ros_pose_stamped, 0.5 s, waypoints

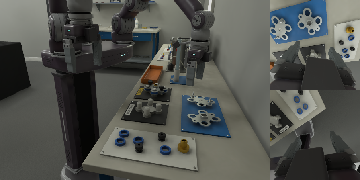R 293 -292 290, 0 0 -100, 0 -100 0, 94. L 535 55 197, 0 0 -100, 0 -100 0, 94. Base. Camera 773 -695 447, -54 76 -37, 81 58 1
right_pose: {position: {x: 0.2926, y: -0.2919, z: 0.2899}, orientation: {x: -1.000, y: 0.000, z: 0.002, w: 0.001}}
right_gripper: {position: 0.0940}
left_pose: {position: {x: 0.5352, y: 0.0548, z: 0.1967}, orientation: {x: -1.000, y: 0.000, z: 0.002, w: 0.001}}
left_gripper: {position: 0.0940}
base: {forward: 0.0000, left: 0.0000, turn_left: 0.000}

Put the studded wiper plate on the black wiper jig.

right_pose: {position: {x: 0.2959, y: -0.2908, z: 0.2421}, orientation: {x: -1.000, y: -0.004, z: 0.001, w: 0.001}}
left_pose: {position: {x: 0.5352, y: 0.0590, z: 0.1505}, orientation: {x: -1.000, y: 0.004, z: 0.001, w: 0.001}}
base: {forward: 0.0001, left: 0.0001, turn_left: 0.000}
